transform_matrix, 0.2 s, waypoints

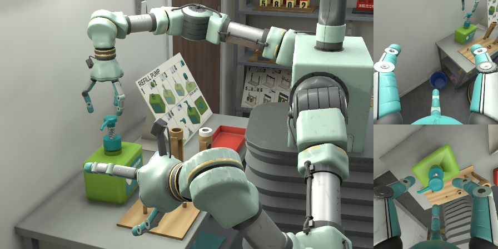R 629 -83 286, 0 0 -100, -91 -42 0, 81, tips 0 -54 147, 40 23 147, -40 23 147. L 370 479 371, 73 -54 -42, -44 -84 31, 142, tips 0 82 147, 71 -41 147, -71 -41 147. Base. Camera 104 1199 813, 20 -90 -40, -98 -22 -1
right matrix: 0.418 -0.909 0.000 0.629 -0.909 -0.418 0.001 -0.083 -0.001 -0.001 -1.000 0.286; gripper: 0.081; thumb: 0.000 -0.054 0.147; index: 0.040 0.023 0.147; middle: -0.040 0.023 0.147
left matrix: 0.520 -0.436 0.735 0.370 0.049 -0.843 -0.535 0.479 0.853 0.314 -0.417 0.371; gripper: 0.142; thumb: 0.000 0.082 0.147; index: 0.071 -0.041 0.147; middle: -0.071 -0.041 0.147
base: 0.000 0.000 0.000

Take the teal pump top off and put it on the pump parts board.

right matrix: 0.417 -0.909 0.007 0.630 -0.909 -0.417 0.000 -0.084 0.003 -0.006 -1.000 0.282; gripper: 0.066; thumb: 0.000 -0.046 0.147; index: 0.033 0.019 0.147; middle: -0.033 0.019 0.147
left matrix: 0.519 -0.436 0.735 0.370 0.048 -0.844 -0.535 0.479 0.853 0.313 -0.417 0.372
